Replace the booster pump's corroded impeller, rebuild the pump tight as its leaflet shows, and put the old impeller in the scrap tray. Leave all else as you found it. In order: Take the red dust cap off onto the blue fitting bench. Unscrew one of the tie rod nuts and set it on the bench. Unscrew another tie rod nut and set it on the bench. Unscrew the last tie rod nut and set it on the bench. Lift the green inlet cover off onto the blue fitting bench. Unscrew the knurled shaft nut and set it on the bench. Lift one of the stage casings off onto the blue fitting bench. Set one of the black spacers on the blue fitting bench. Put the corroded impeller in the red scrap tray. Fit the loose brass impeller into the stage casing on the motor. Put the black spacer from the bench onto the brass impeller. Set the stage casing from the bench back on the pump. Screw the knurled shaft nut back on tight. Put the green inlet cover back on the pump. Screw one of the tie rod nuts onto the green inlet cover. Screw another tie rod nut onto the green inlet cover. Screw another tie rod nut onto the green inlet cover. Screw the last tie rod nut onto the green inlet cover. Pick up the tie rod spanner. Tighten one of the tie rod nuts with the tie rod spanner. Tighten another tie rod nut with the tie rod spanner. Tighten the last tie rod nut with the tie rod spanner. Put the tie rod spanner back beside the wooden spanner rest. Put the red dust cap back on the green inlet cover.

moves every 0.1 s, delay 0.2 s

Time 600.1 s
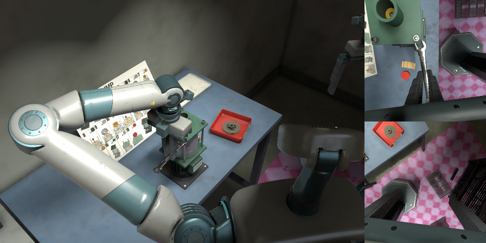C544 R635671464500600501599500515128e701630416 L489706424500600501583500445013e416635381

L454481537500522500500e491514495
L444491546500523501500
L440498548500524501500
L445511545501524501500
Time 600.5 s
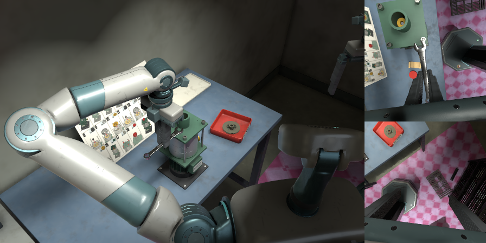C544 R635671464500600501599500515128e701630416 L478697434501600500570499428013e414638379

L453525537501523501500
L468536525501517501500e492522504
L481539514501511501500
L492530505
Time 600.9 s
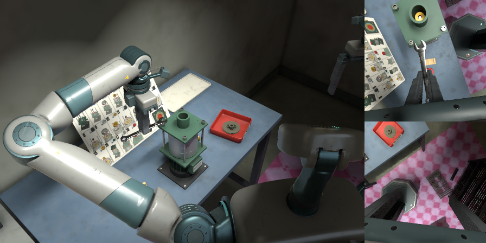C544 R635671464500600501599500515128e701630416 L464700445501600500553499415013e411646380

L498518501
hold
hold
hold
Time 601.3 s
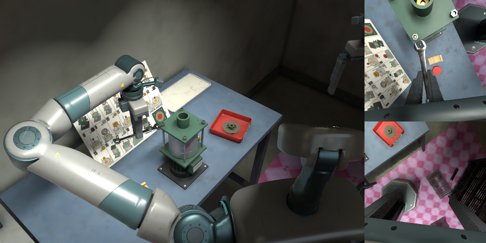C544 R635671464500600501599500515128e701630416 L461709448500600500547500412013e409649380

hold
L501501503500501500500
L501501506500502500500
L502501507
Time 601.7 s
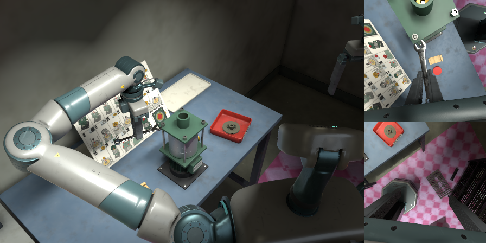C544 R635671464500600501599500515128e701630416 L461709448500600500547500412013e409649380

L503501506
L504500503
L504500501
hold
